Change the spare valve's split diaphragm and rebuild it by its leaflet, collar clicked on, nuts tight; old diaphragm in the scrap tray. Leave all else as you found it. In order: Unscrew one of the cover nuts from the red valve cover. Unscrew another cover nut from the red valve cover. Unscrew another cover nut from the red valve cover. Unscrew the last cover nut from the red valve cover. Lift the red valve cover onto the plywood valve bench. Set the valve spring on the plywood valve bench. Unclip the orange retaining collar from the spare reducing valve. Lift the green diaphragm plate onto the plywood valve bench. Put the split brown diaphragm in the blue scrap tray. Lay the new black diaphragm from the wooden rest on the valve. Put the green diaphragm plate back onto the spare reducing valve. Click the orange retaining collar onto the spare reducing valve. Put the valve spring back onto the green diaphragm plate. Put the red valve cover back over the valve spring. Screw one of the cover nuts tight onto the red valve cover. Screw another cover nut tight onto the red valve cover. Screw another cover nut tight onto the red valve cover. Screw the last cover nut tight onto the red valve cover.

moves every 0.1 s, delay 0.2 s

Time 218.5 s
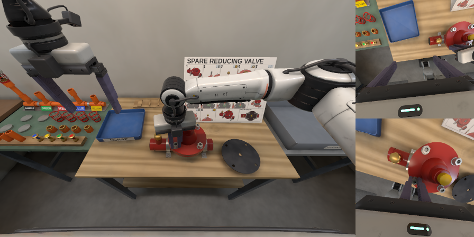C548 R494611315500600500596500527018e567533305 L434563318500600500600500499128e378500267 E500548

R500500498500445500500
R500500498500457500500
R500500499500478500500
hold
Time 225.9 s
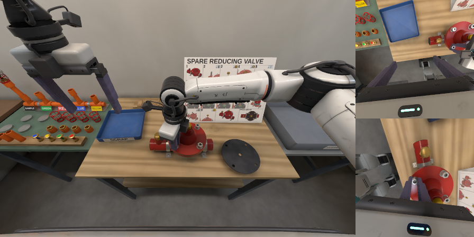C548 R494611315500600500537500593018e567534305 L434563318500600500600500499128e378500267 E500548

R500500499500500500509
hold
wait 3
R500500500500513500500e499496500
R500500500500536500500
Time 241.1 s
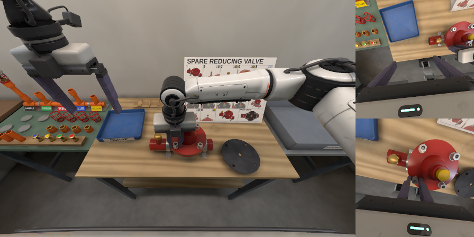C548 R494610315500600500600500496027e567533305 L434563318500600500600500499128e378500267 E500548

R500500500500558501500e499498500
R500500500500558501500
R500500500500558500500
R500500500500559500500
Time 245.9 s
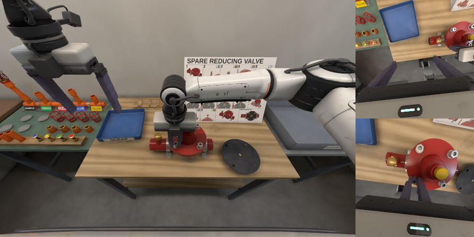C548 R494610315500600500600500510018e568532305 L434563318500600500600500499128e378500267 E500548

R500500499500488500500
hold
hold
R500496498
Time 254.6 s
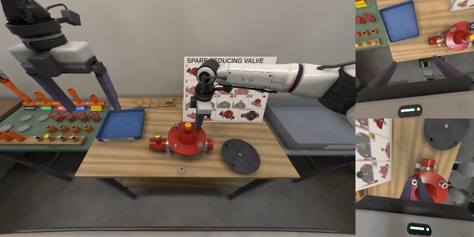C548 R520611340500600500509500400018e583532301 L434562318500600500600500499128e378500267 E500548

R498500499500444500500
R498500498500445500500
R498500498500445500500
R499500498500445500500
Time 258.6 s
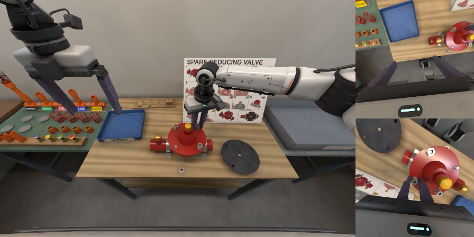C548 R519612340500600500402500478027e583534301 L434564318500600500600500499128e378500268 E500548

R500500500500558500500
R500499500500558499500
R500500500500558500500
R500500500500557500500
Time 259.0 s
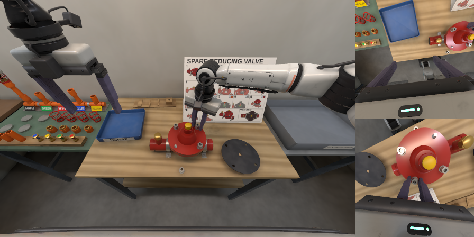C548 R519611340500600500414500552027e583531301 L434563318500600500600500499128e378500268 E500548

R500500500500539500500
R500500500500516500500
hold
hold
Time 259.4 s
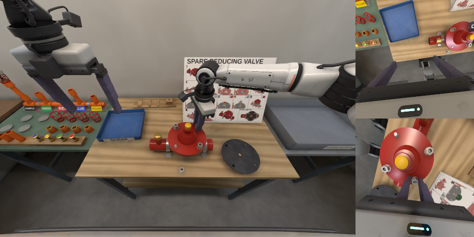C548 R519611340500600500474500596027e582531301 L434563318500600500600500499128e378500267 E500548

R500500500500499500473
hold
hold
hold
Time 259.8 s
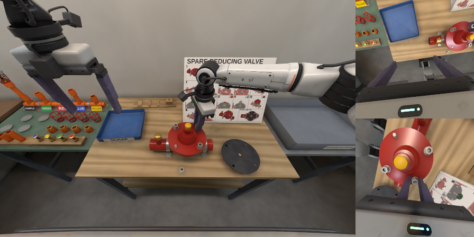C548 R519611340500600500476500597027e582531301 L434563318500600500600500499128e378500267 E500548

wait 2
R500500499500499500500
R500500499500481500500
R500500499500457500500
R500500499500444500500
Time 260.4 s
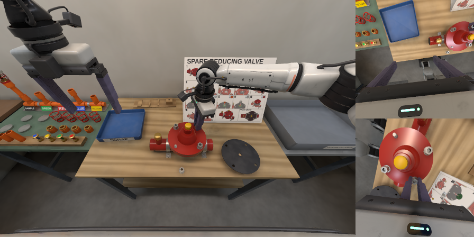C548 R519611340500600500476500597018e583531301 L434563318500600500600500499128e378500267 E500548

R500500499500442500500
R500500500500442500500
R500500500500441500500
R500500500500441500500
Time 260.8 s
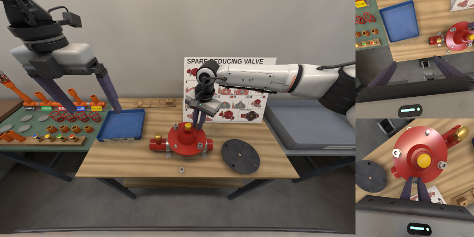C548 R519611340500600500417500555018e583532301 L434563318500600500600500499128e378500267 E500548

R500500500500442500500e500499500
R500500500500442500500
R499500500500441500500
R499500500500441500500
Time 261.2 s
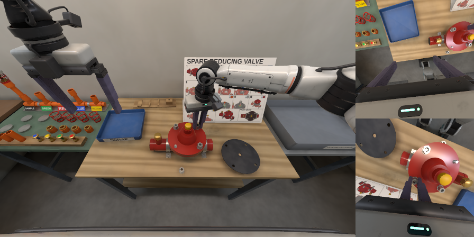C548 R519611340500600500402500482018e583533301 L434563318500600500600500499128e378500267 E500548

R499500500500442500500
R499500499500442500500
R499500499500441500500
R499500499500441500500
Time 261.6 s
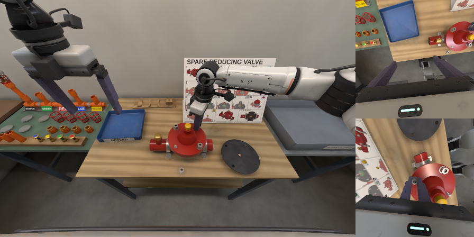C548 R520612340500600500461500408018e583534301 L434564318500600500600500499128e378500268 E500548

R499500499500442500500
R499500499500442500500e499498500
R499500499500441500500
R499500499500441500500
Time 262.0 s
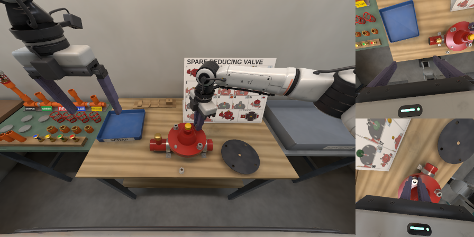C548 R520612340500600500545500411018e583535301 L434564318500600500600500499128e378500267 E500548

R499500499500441500500
R499500499500441500500
R499500499500442500500
R499500499500442500500
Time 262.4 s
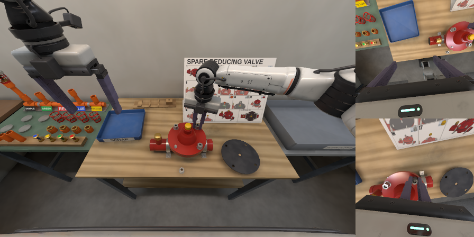C548 R520612340500600500594500467018e583535301 L434564318500600500600500499128e378500267 E500548

R500500499500443500500
R500500499500461500500
R500500499500484500500
hold
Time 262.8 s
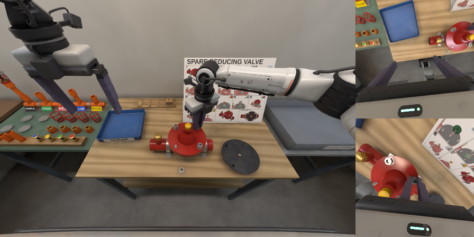C548 R519612340500600500580500560018e583535301 L434564318500600500600500499128e378500267 E500548

hold
R500500499500500500510
R500500499500500500509
hold
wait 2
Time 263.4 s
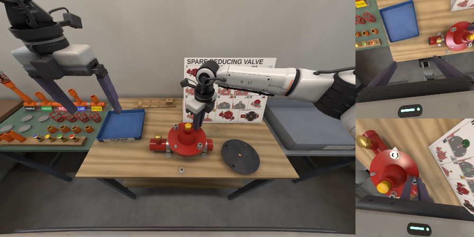C548 R519612340500600500571500571018e583535301 L434564318500600500600500499128e378500267 E500548

hold
R500500500500502500500
R500500500500520500500e499497501
R500500500500543500500
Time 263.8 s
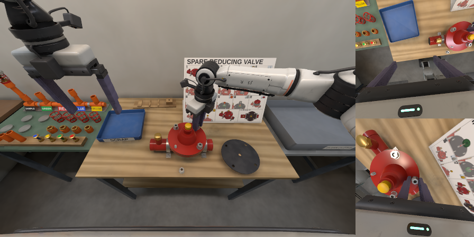C548 R519612340500600500571500571027e583535301 L434564318500600500600500499128e378500268 E500548

R500500500500555500500
R500500500500558500500
R500500500500558500500
R500500500500558500500e500497500 Le501500500
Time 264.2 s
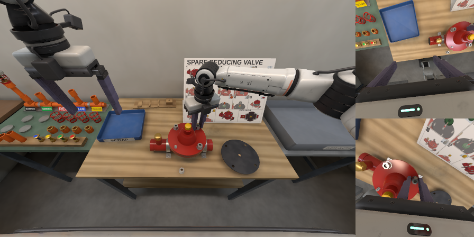C548 R519612340500600500597500525027e583535301 L434564318500600500600500499128e378500268 E500548

R500500500500558500500
R500500500500558500500
R500500500500559500500
R500500500500559500500
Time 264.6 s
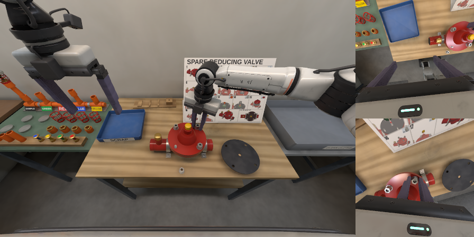C548 R519612340501600500587500452027e583534301 L434564318500600500600500499128e378500268 E500548

R500499500500558500500
R500500500501558500500e500497500
R500500500501558500500
R500500500500558501500
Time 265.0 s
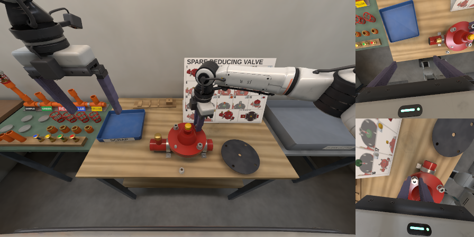C548 R519612340501600499508499400027e582535301 L434564318500600500600500499128e378500267 E500548

R500500500500558501500
R500500500500558500500
R500500500500558500500e499496500 Le501500500
R500500500500559500500
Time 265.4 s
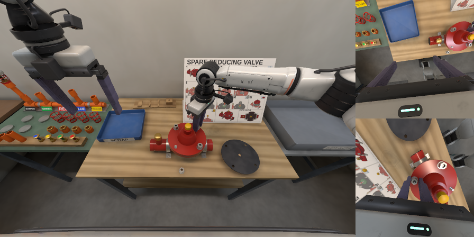C548 R519612340500600500429500430027e583534301 L434564318500600500600500499128e378500267 E500548

R500500500500559500500
R500500500500558500500
R500500500500558500500
R500500500500558499500
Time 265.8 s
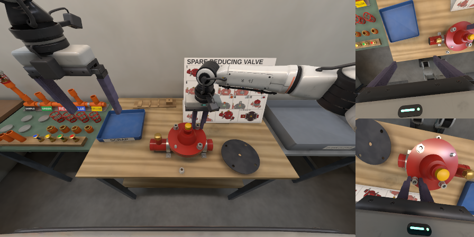C548 R519612340500600500400500510027e583533301 L434564318500600500600500499128e378500267 E500548

R500500500500558499500
R500500500500557500500e499494500
R500500500500539500500
R500499500500515500500
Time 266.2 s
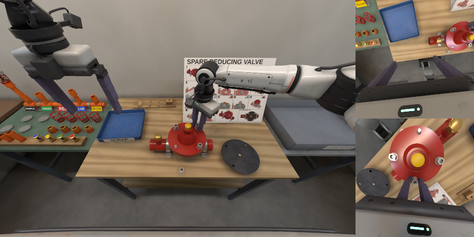C548 R519612340500600500443500582027e582533301 L434564318500600500600500499128e378500267 E500548

hold
R500500500500500500500
hold
R500501500500500500473
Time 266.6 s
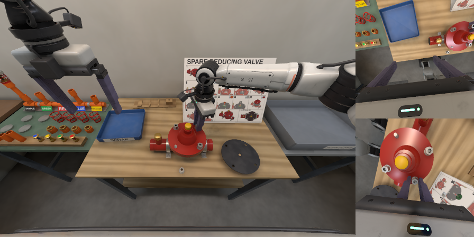C548 R519612340500600500475500597027e582531301 L434564318500600500600500499128e378500267 E500548

hold
R500500500
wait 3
R500500499500498500500
R500500499500480500500
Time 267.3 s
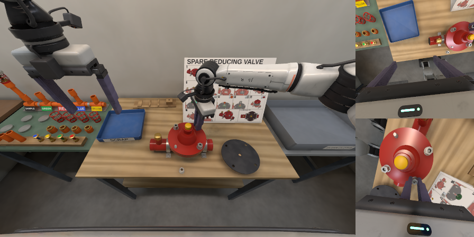C548 R519612340500600500475500597018e582531301 L434564318500600500600500499128e378500267 E500548

R500500499500458500500
R500500499500445500500
R500500500499442500500
R500500500499442500500
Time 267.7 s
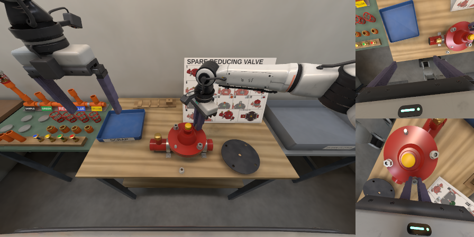C548 R519612340500600500447500585018e582532301 L434564318500600500600500499128e378500267 E500548

R500500500500442500500
R500500500500442500500
R500500500500442500500
R499500500500441500500
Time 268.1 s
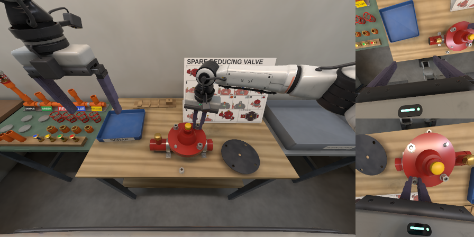C548 R519612340500600500401500514018e583533301 L434564318500600500600500499128e378500267 E500548

R499500500500441500500
R499500500500442500500
R499500500500442500500e500499500
R499500500500442500500
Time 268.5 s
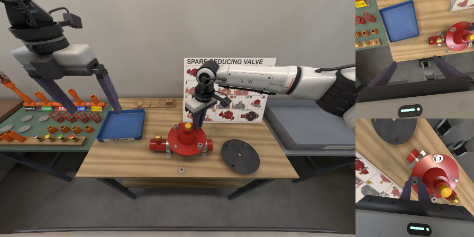C548 R519612340500600500426500433018e583534301 L434564318500600500600500499128e378500267 E500548

R499500499500442500500
R499500499500441500500
R499500499500441500500
R499500499500442500500
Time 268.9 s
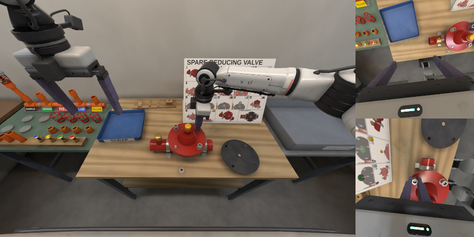C548 R520612340500600500503500400018e583535301 L434565318500600500600500499128e378500267 E500548

R499500499500442500500
R499500499500441500500
R499500499500441500500
R499500499500442500500
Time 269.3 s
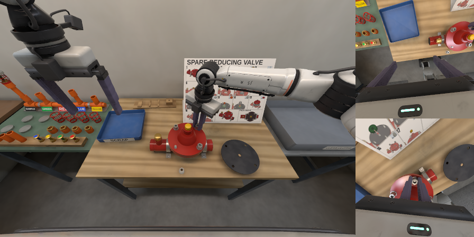C548 R520612340500600500571500430018e583535301 L434565318500600500600500499128e378500267 E500548

R499500498500442500500
R499500498500442500500e500498501
R500500498500443500500
R500500499500461500500
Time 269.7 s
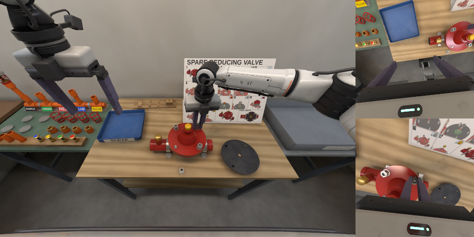C548 R519612340500600500598500521018e583536301 L434564318500600500600500499128e378500267 E500548

R500500499500484500500
hold
hold
R500500499500501500510
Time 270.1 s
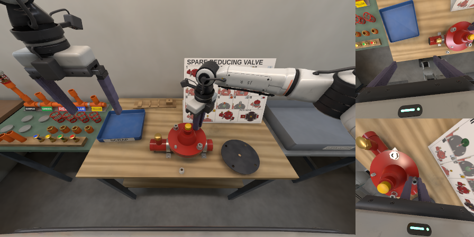C548 R519612340500600500571500570018e583535301 L434564318500600500600500499128e378500267 E500548

R500500499500501500509
hold
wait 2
R500500500500500500500
R500500500500502500500
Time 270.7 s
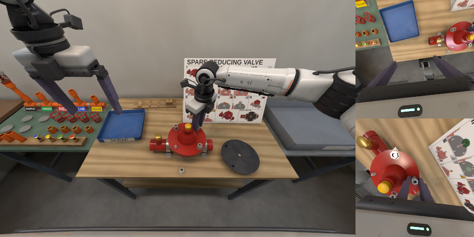C548 R519612340500600500571500570028e583535301 L434564318500600500600500499128e378500267 E500548

R500500500500520500500
R500500500500542500500
R501500500500555500500
R501500500500558500500
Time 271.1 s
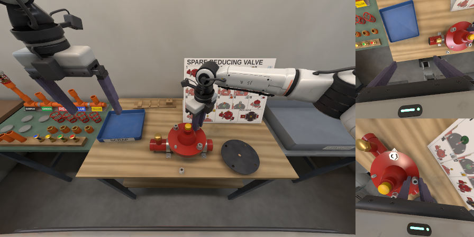C548 R519612340500600500579500561027e583535301 L434564318500600500600500499128e378500267 E500548

R500500500500558500500e499496500
R499500500500558500500
R500499500500558500500
R500500500500558500500
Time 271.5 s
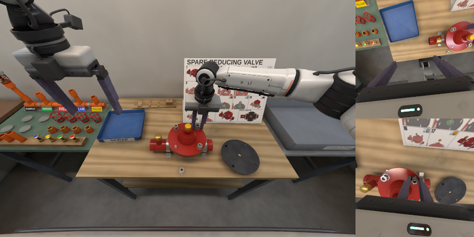C548 R519612340500600500598500482027e583535301 L434564318500600500600500499128e378500267 E500548

R500500500500559500500
R500500500500559500500
R500500500500558500500
R500500500500558500500e501497499
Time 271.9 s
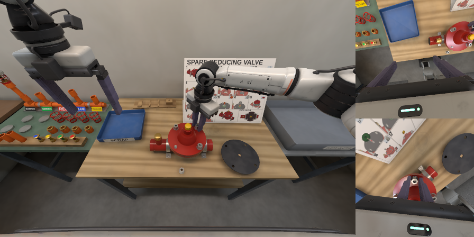C548 R519612340500600500558500419027e583535301 L434564318500600500600500499128e378500267 E500548

R500500500500558500500
R500499500500558500500
R500500500501558500500
R500500500501558500500
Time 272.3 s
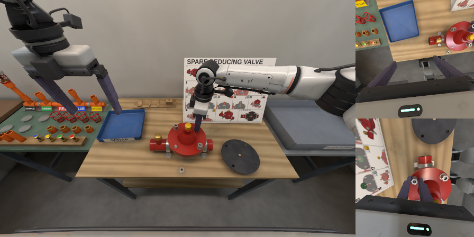C548 R519611340500600500465500406027e583534301 L434564318500600500600500499128e378500267 E500548

R500500500500558500500e499495500
R500500500500559500500
R500500500500559500500
R500500500500558500500
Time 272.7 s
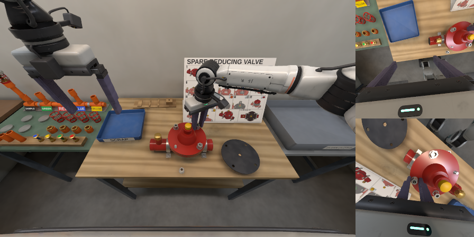C548 R519611340500600500406500467027e583532301 L434563318500600500600500499128e378500267 E500548

R500500500500558500500
R500500500500558500500
R500500500500558500500
R500500500500557500500
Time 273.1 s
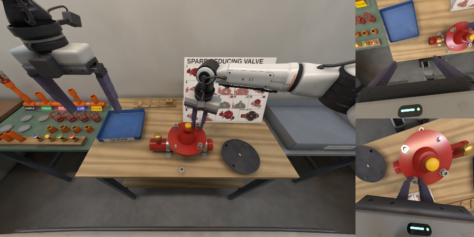C548 R519611340500600500409500541027e582531301 L434563318500600500600500499128e378500267 E500548

R500500500500539500500
R500500500500516500500
hold
hold
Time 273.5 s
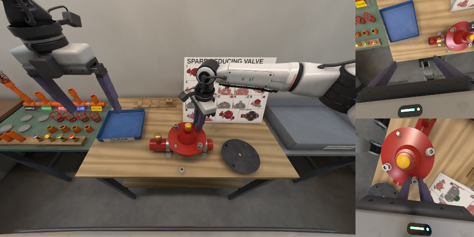C548 R519611340500600500473500596027e583531301 L434563318500600500600500499128e378500267 E500548

R500500500500499500473
hold
hold
hold
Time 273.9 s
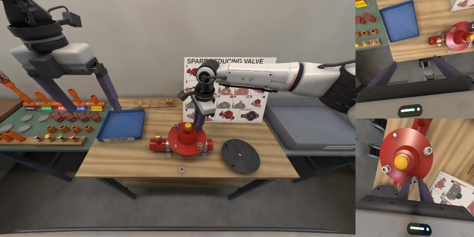C548 R519611340500600500475500597027e583531301 L434563318500600500600500499128e379500267 E500548

R500501499500498500500
R500500499500480500500
R500500499500458500500
R500500499500445500500
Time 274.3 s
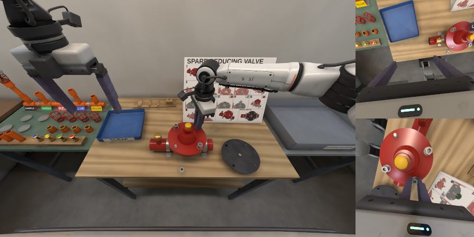C548 R519611340500600500475500597018e583531301 L434563318500600500600500499128e379500267 E500548

R500500500500442500500
R500500500500442500500e500499500
R500500500500442500500
R500500500500441500500
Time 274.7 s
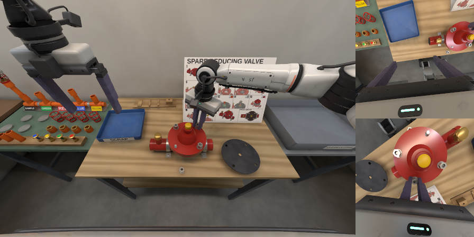C548 R519611340500600500416500555018e583532301 L434563318500600500600500499128e378500267 E500548

R500500500500441500500
R499500500500442500500
R499500500500442500500
R499500500500441500500
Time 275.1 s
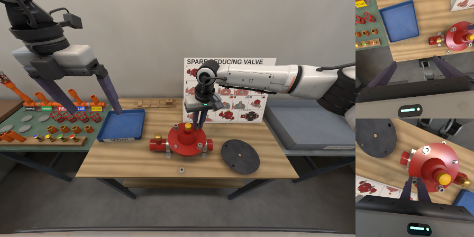C548 R519611340500600500402500481018e583533301 L434564318500600500600500499128e378500267 E500548

R499500500500441500500
R499500500500442500500e499497500
R499500499500442500500
R499500499500441500500
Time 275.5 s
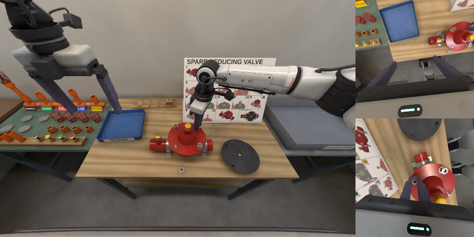C548 R520611340500600500461500408018e583534301 L434564318500600500600500499128e378500267 E500548

R499500499500441500500
R499500499500442500500
R499500499500442500500
R499500499500441500500
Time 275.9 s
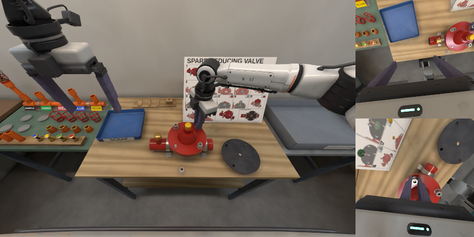C548 R520610340500600500546500411018e583533301 L434563318500600500600500499128e378500267 E500548

R499500499500441500500
R499500499500442500500e500499500
R499500498500442500500
R499500498500441500500
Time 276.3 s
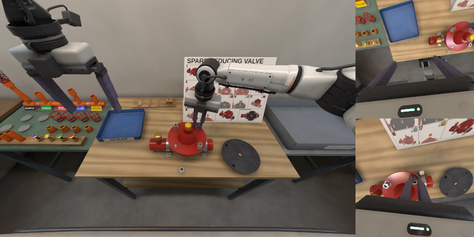C548 R520610340500600500598500478018e583534301 L434563318500600500600500499128e379500267 E500548

R500500498500443500500
R500501499500461500500
R500501499500484500500
hold
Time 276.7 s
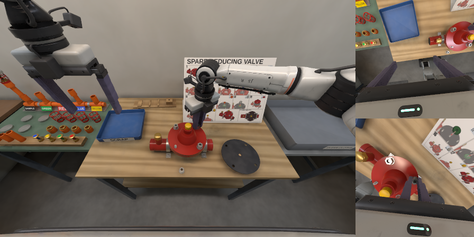C548 R519611340500600500580500560018e583534301 L434564318500600500600500499128e378500267 E500548

hold
R500501499500501500510
R500501499500501500509
hold
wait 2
